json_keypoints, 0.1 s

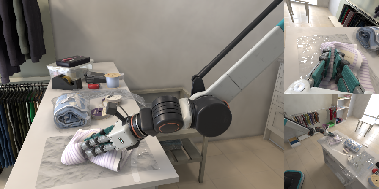R 568 -809 54, 22 -82 -53, -95 -29 6, 12. Camera 967 -387 429, -79 -50 -36, -54 84 1
{"arm": {"points": [541.7, -709.9, 117.0, 583.2, -803.9, 53.0, 553.0, -813.1, 54.8]}}

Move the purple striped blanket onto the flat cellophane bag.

{"arm": {"points": [542.4, -710.8, 116.9, 581.4, -805.3, 52.7, 555.8, -813.1, 54.1]}}
